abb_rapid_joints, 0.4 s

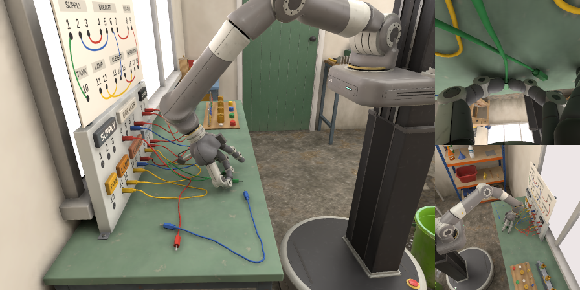R joints -26 68 -20 75 -126 -87 -55, 543 160 8, -52 4 -85, -22 -97 9, 6, tips 0 -18 158, 30 121 160, 0 12 161, -30 103 172. Torso joints 819. Camera 623 925 479, -5 -91 -41, -100 7 -4
MoveAbsJ [-25.8,68.1,-19.9,75.4,-125.8,-86.9,-54.9], vmax, fine, tool0;
g_MoveTo 5.8;
Set_thumb [0.0,-17.5,158.1];
Set_index [30.3,121.2,159.7];
Set_middle [0.0,11.6,161.0];
Set_ring [-30.3,102.9,172.4];
Set_torso [819.3];

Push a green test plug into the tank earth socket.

MoveAbsJ [-26.3,63.7,-20.2,79.2,-125.7,-87.9,-55.0], vmax, fine, tool0;
g_MoveTo 0.0;
Set_thumb [0.0,2.0,145.6];
Set_index [30.3,108.7,168.7];
Set_middle [0.0,-18.4,137.5];
Set_ring [-30.3,95.2,176.0];
